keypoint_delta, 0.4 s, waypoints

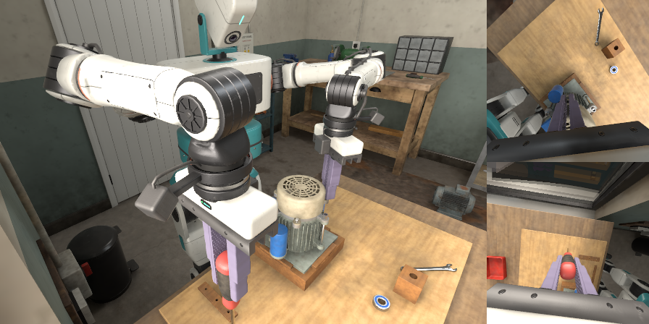R -28 336 254, 0 100 0, -70 0 71, 29. L 205 408 561, 0 100 0, 26 0 -97, 8. Base. Camera 597, -1 49 87, 100 2 0

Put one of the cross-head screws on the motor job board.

R500500500480499520520499480 L509480506497499507501499492
